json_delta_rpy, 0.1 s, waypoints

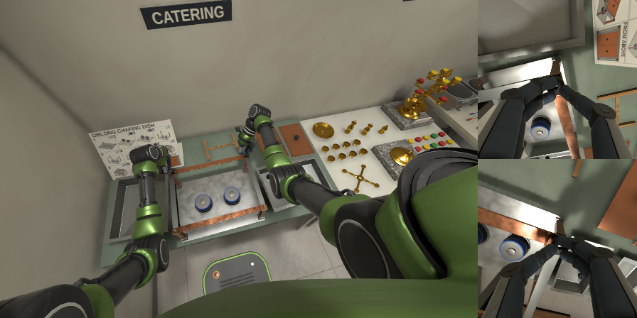R 624 -191 218, 0 0 -100, 44 -90 0, 3, tips 0 -10 145, 12 10 147, -12 10 147. L 624 204 217, 0 0 -100, 95 -32 0, 3, tips 0 11 145, 12 -9 146, -12 -9 146. Base. Camera 101 -17 1026, 51 -13 -85, -25 -97 0

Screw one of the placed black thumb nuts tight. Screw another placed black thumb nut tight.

{"right": {"position": {"x": 0.3, "y": -0.2, "z": -5.8}, "rotation": {"roll": 0.0, "pitch": 0.0, "yaw": -32.0}, "grip": 0.03, "thumb": {"thumb_x": 0.0, "thumb_y": -1.1, "thumb_z": 0.6}, "index": {"index_x": 0.0, "index_y": 0.3, "index_z": 0.3}, "middle": {"middle_x": 0.0, "middle_y": 0.1, "middle_z": 0.1}}, "left": {"position": {"x": -1.8, "y": -1.3, "z": -5.6}, "rotation": {"roll": 0.0, "pitch": 0.0, "yaw": -31.5}, "thumb": {"thumb_x": 0.0, "thumb_y": -0.3, "thumb_z": 0.2}, "index": {"index_x": 0.0, "index_y": -1.1, "index_z": 1.1}, "middle": {"middle_x": 0.0, "middle_y": -0.8, "middle_z": 0.7}}, "base": {"forward": -0.1, "left": 0.2, "turn_left": 0.0}}
